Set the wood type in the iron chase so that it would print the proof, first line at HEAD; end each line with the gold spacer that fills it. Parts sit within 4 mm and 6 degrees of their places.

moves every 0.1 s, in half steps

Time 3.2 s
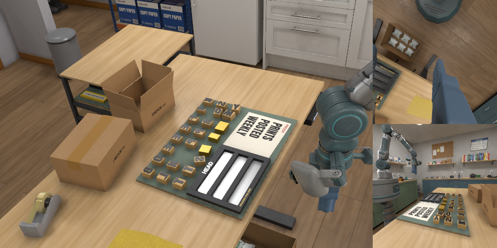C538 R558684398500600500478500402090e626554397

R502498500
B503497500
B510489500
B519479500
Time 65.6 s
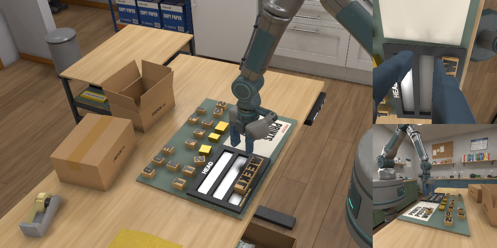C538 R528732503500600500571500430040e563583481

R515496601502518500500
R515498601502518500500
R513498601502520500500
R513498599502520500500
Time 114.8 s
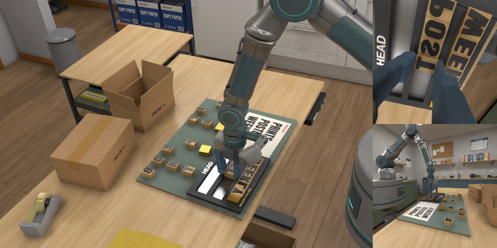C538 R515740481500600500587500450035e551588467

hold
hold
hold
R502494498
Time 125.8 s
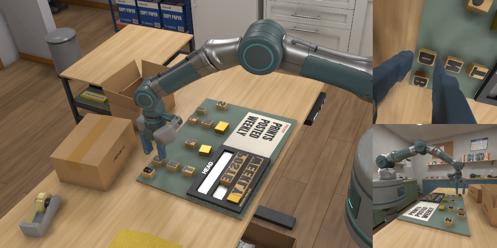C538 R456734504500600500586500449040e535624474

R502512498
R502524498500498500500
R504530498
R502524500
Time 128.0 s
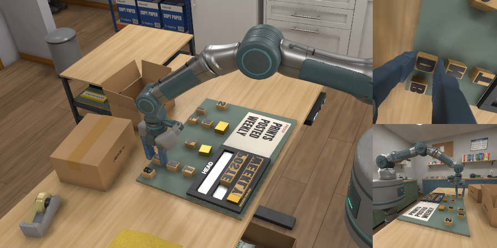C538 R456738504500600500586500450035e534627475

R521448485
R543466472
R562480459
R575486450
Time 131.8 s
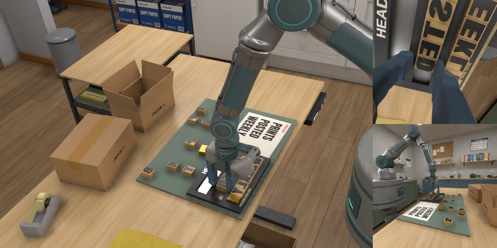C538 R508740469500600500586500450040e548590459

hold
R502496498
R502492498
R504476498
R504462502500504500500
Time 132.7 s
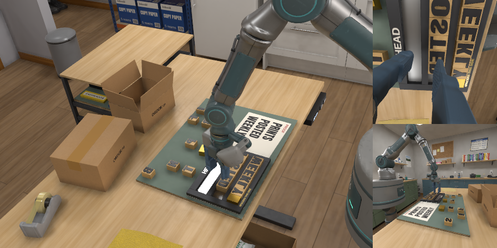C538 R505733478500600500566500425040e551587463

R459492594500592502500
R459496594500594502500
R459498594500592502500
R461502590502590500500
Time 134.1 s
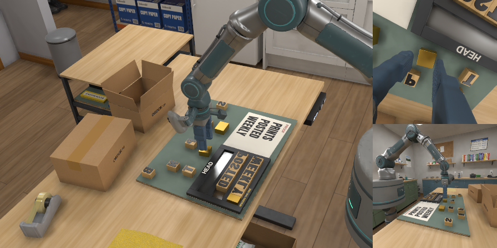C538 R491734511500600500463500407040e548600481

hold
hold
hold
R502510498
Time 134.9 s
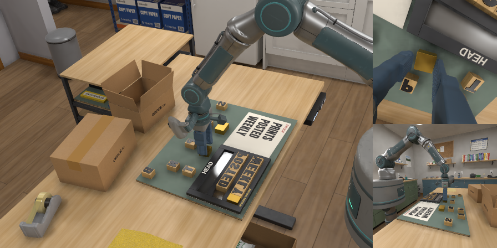C538 R490740511500600500463500407040e546604482

R502512498
hold
hold
hold
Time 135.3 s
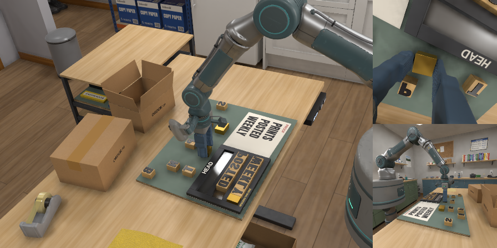C538 R490742511500600500463500407040e546606482

hold
R502498498500500500489
hold
hold
hold
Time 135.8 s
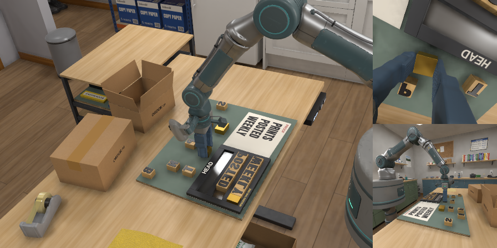C538 R490742511500600500463500407035e546606482

R500492498
R500468498
R502446494500496500490
R509448476500482500500
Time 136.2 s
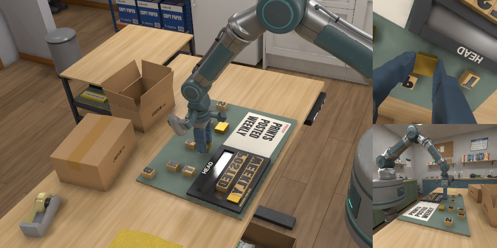C538 R490735510500600500466500406035e547602481

R516464453500464500500
R520478431500444500500
R526486417500430500500
R529494410500426498500
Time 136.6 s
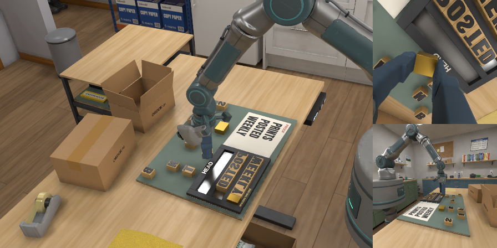C538 R494732497499600500502500400035e550593473

R527496408500426498500
R527498408500426500500
R527498410500426500500
R527498410500426498500
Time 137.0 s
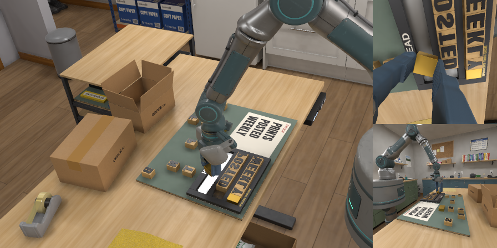C538 R500732476499600501560501420035e550588463

R527502412500428498500
R522508429498442500500
R517510449498458500500
R511508473498478498500
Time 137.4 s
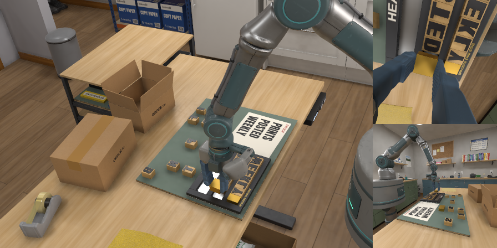C538 R504734462500600500586500449035e550586454

hold
R500498500500500500500
hold
R502496500
hold
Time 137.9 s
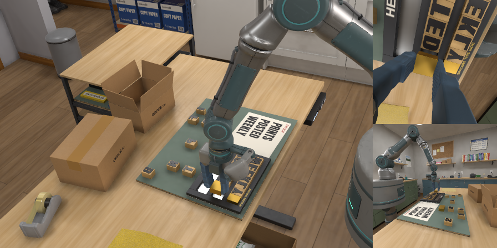C538 R504734462500600500586500450035e550587453

hold
R502498502
hold
R502496502
hold
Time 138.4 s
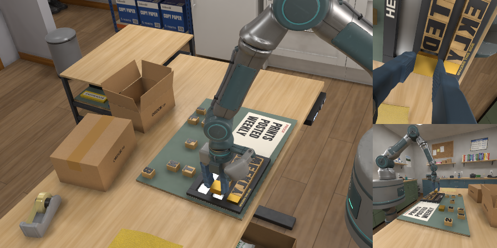C538 R504734462500600500586500450035e550587454

hold
hold
R502508500
R504518502
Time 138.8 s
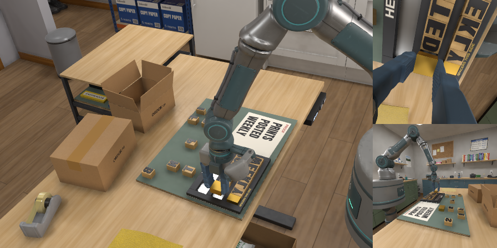C538 R504735462500600500586500450035e549587454

R504518502
R502510502
R502508502
R502510502
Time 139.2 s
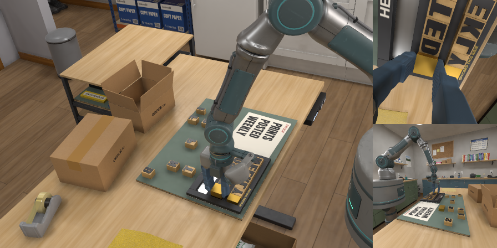C538 R504739463500600500586500450035e547589454

R502508500
hold
R502500500
R502498500
hold
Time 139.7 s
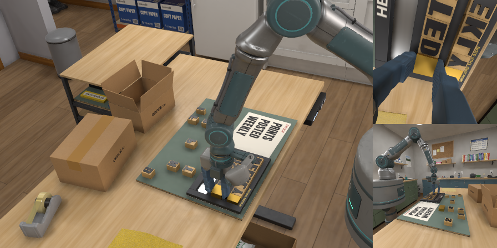C538 R504740463500600500586500450035e547590455

hold
R502498500500500500510
R502498500500500500505
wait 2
R502496500
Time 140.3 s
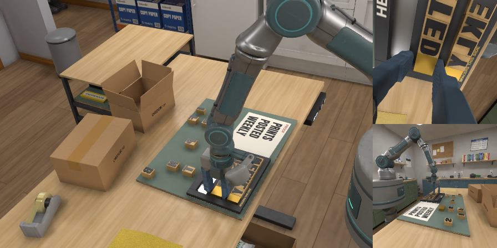C538 R505740463500600500586500450040e547591455

R502494500
R504484500
R504466500
R501462510
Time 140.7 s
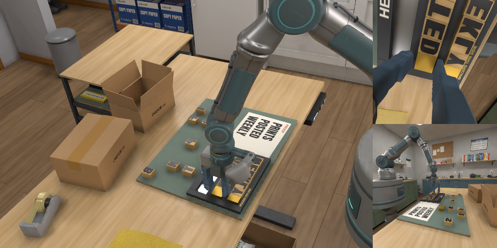C538 R505737463500600500586500450040e548588454

R492472532
R479486559
R472490580
R471492590
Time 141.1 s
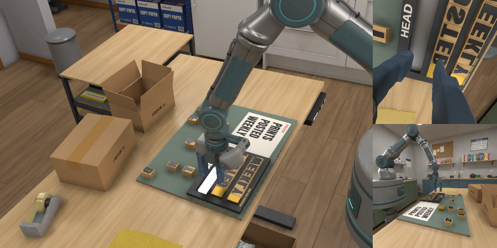C538 R501733474500600500586500450040e550588460

R471494592500500502500
R471496592
R471496592
R471498592
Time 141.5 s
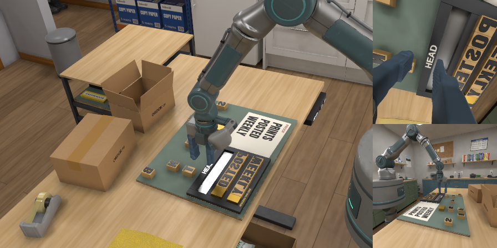C538 R495732491500600499586500449040e549593471

R469498592
R469498592
R469498590
R472504580
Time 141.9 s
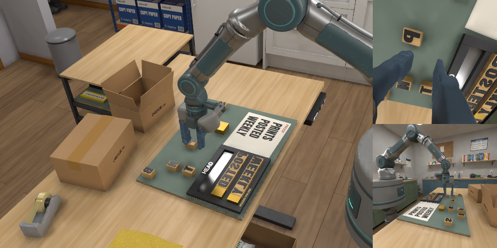C538 R488732513500600499586500449040e548601482

R479510561
R488510537
R495502514
hold
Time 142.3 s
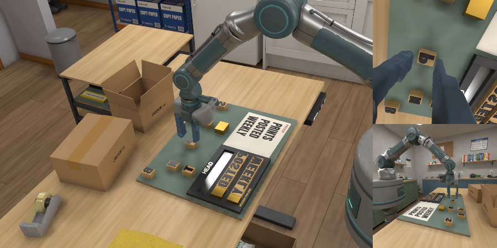C538 R484734523500600499586500450040e547608486

hold
hold
hold
hold
R502498494
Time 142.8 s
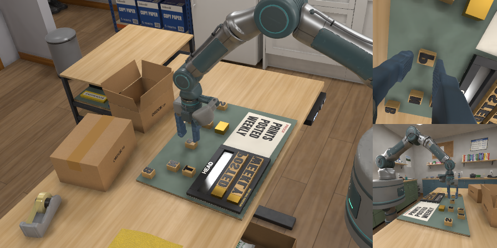C538 R484734523500600500586500449040e547608486

hold
hold
hold
R500510498
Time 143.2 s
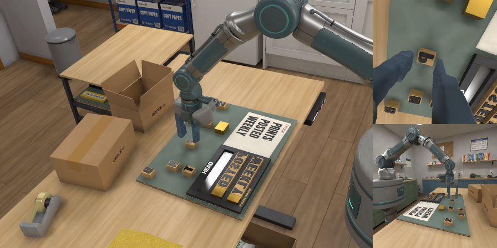C538 R484735522500600500586500449040e547607486

R500524498
R502530498
R502524498
R502516498
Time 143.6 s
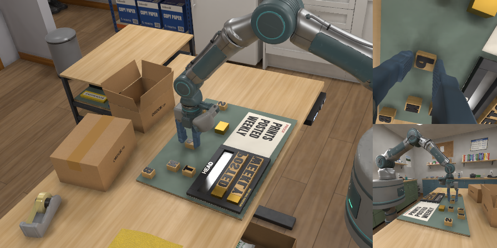C538 R484741522500600500586500449040e545611487

R502510498
hold
hold
hold
R502496498500500500489
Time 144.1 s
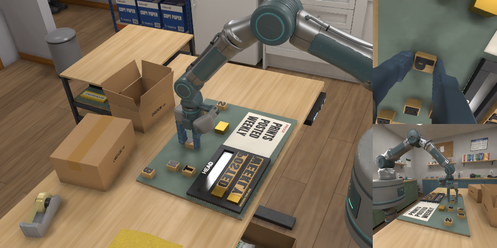C538 R484742522500600500586500449040e545613487

hold
hold
R500498498
R500482498
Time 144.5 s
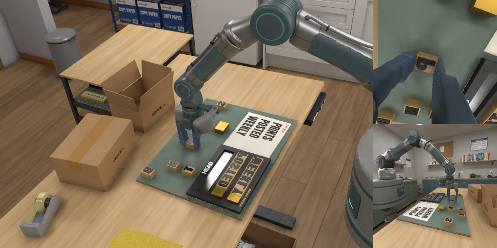C538 R484742522500600500586500449035e545613487

R502456498
R516444491500500500490
R537456478
R558474465
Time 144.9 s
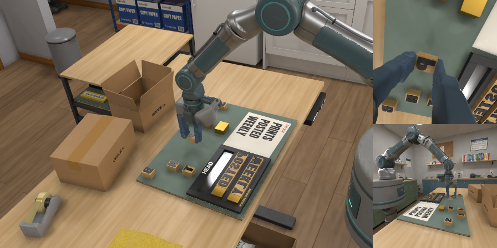C538 R487733520500600500586500449035e548604485

R578484454
R589492449
R593498447
R582504452500500498500
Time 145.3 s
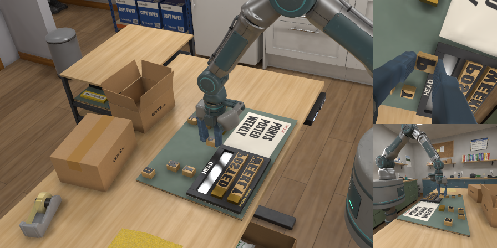C538 R505732510499600500586501450035e555592481

R562510463
R539510476
R517504489
R506500496
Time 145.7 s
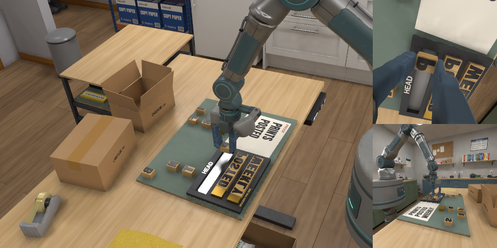C538 R514734505500600500586500450035e557588480

hold
hold
R502508498
R502520498
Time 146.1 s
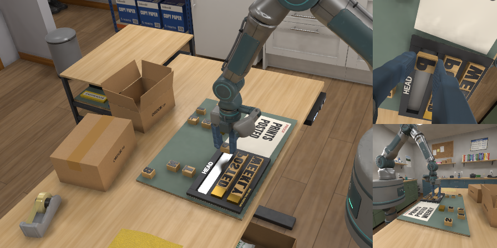C538 R514735505500600500586500450035e557589480

R500524498
R500518500
R504510502
R504504504
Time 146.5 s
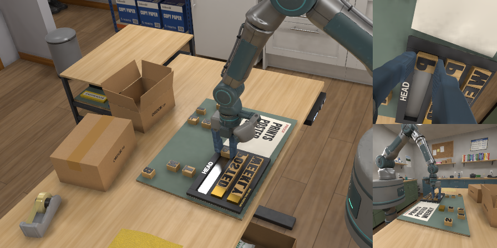C538 R514740505500600500586500450035e555592482

hold
hold
hold
R502496498500500500510
R502496498500500500505
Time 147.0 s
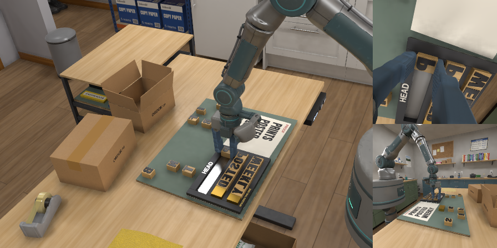C538 R514740506500600500586500450035e555592482

hold
hold
hold
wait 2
R502494498
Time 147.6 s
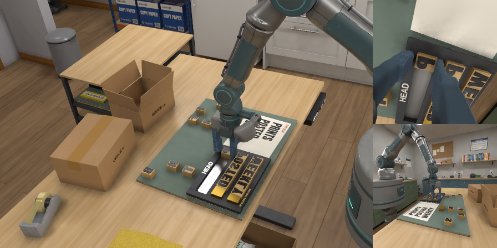C538 R514740506500600500586500450040e555592482

R504484498
R504466498
R499462510
R490474533
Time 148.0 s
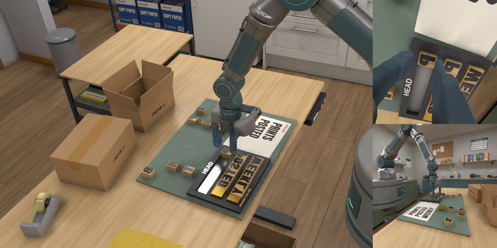C538 R514734507500600500586500450040e557589481

R479486561
R470488584
R467490594
R467494596
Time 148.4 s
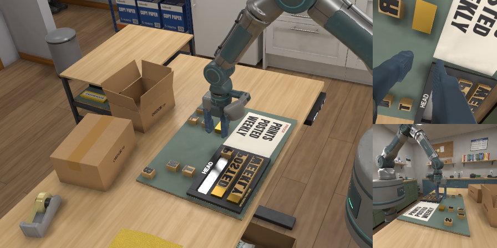C538 R509732523500600499586499449040e558594488

R465498596
R465498596
R470502584
R477508565
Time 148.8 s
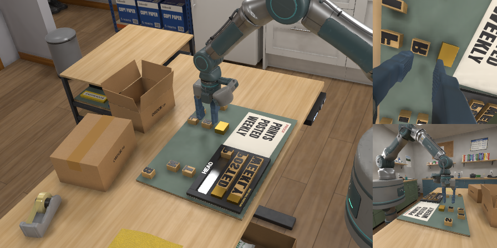C538 R501733545501600499586499450040e556605498

R486510539
R495504516
hold
hold
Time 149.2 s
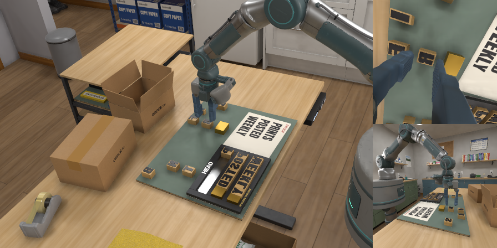C538 R500734549500600500586500450040e556610501

hold
R500512496
R502524496
R502530498
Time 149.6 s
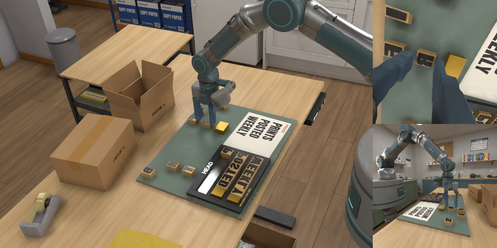C538 R500738548500600500586499450040e555611501

R502524500
R502516498
R502510496
hold
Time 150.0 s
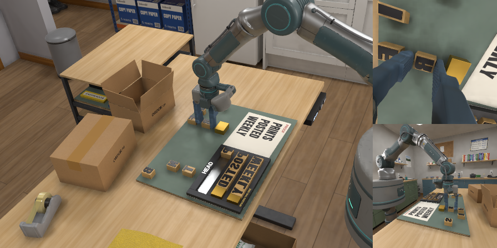C538 R500742548500600500586500449040e554614502

R502500498
hold
hold
R502496498500500500489
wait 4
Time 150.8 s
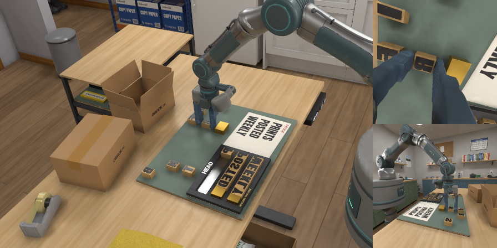C538 R500742549500600500586500450040e554615502

hold
hold
hold
R500492498
R502468498502500502490
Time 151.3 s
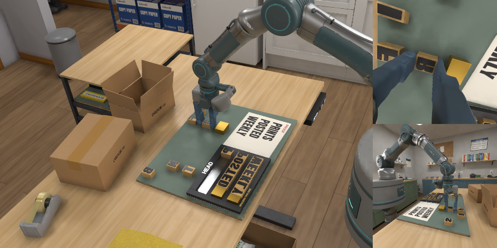C538 R500742549500600500586500450035e554615502

R502446494
R507448474500500500500
R511466451
R516480429
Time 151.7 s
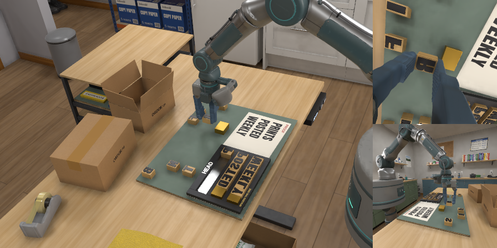C538 R501733544500600500586500449035e556605498

R521486415
R523492407
R523496407
R521500407
